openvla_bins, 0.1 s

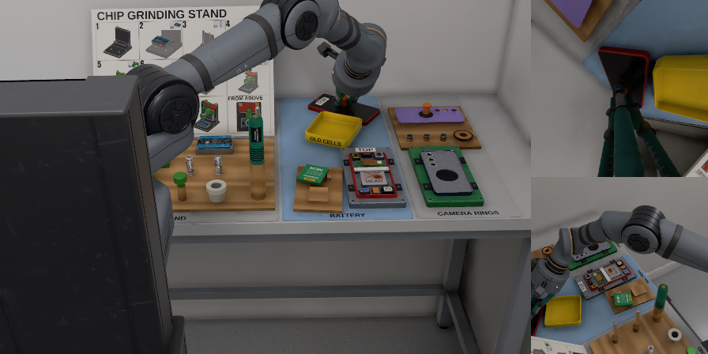R 195 -194 1598, -3 24 97, 5 97 -23, 19. Base. Camera 1568, -2 -83 -55

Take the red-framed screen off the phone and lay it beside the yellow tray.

128 128 128 128 128 128 79 128 128 128
